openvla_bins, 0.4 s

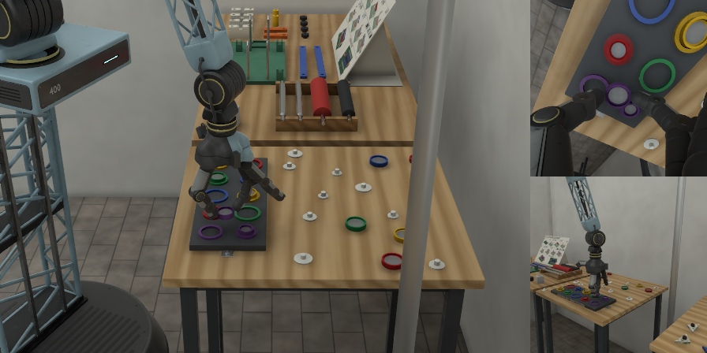R -84 61 1662, 1 87 49, 87 -25 42, 35, tips 0 -31 176, 30 119 162, 0 28 178, -30 116 164. Camera 934, 0 -87 -49

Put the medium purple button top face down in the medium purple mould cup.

109 144 119 128 128 128 34 128 128 128 128 128 128 128 128 128 128 128 128
